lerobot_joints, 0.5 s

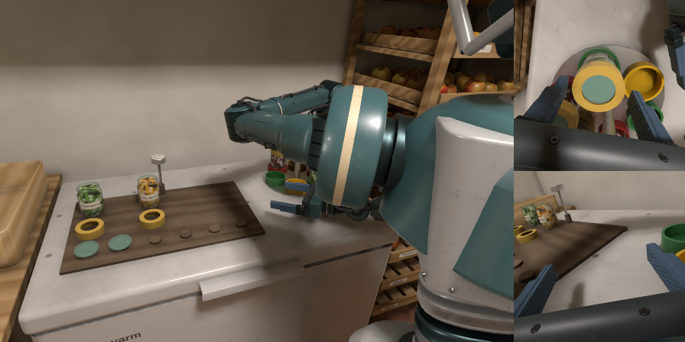R joints 56 -16 -104 64 -96 -12 -21, 340 363 47, 11 99 -10, 99 -11 0, 108. L joints 72 50 -68 92 79 -98 -96, 503 283 106, 1 -1 -100, -71 71 -1, 72. Torso joints 405. Base. Camera -413 219 506, 85 25 -45, 31 -95 5
{"right_j1.pos": 56.2, "right_j2.pos": -15.7, "right_j3.pos": -104.2, "right_j4.pos": 64.1, "right_j5.pos": -96.4, "right_j6.pos": -11.5, "right_j7.pos": -21.2, "right_grip.pos": 98, "left_j1.pos": 72.5, "left_j2.pos": 50.0, "left_j3.pos": -68.0, "left_j4.pos": 91.6, "left_j5.pos": 78.9, "left_j6.pos": -97.8, "left_j7.pos": -96.4, "left_grip.pos": 66, "t1.pos": 405.4, "forward.pos": 0.0, "left.pos": 0.0, "turn_left.pos": 0.0}

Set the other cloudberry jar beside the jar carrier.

{"right_j1.pos": 56.2, "right_j2.pos": -15.6, "right_j3.pos": -104.2, "right_j4.pos": 64.2, "right_j5.pos": -96.4, "right_j6.pos": -11.5, "right_j7.pos": -21.3, "right_grip.pos": 98, "left_j1.pos": 71.7, "left_j2.pos": 64.0, "left_j3.pos": -63.1, "left_j4.pos": 100.1, "left_j5.pos": 83.9, "left_j6.pos": -100.9, "left_j7.pos": -86.1, "left_grip.pos": 63, "t1.pos": 405.4, "forward.pos": -0.2, "left.pos": 0.0, "turn_left.pos": 0.0}
